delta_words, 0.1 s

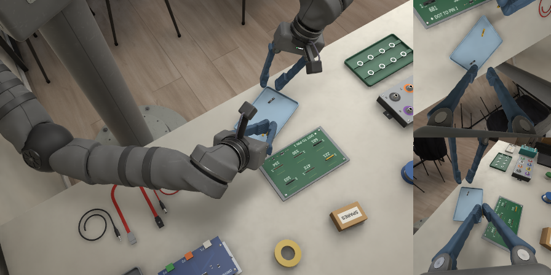R 79 709 377, 49 59 63, 86 -21 -47, 1. L 100 723 515, -34 94 -8, -94 -33 6, 23. Camera 811, -8 89 45, 100 9 0

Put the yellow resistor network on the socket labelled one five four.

R right 11 down 18 near 20 tipaway 1 cw 8 tipleft 3 close 1 L down 14 away 2 tipaway 5 ccw 11 tipright 4
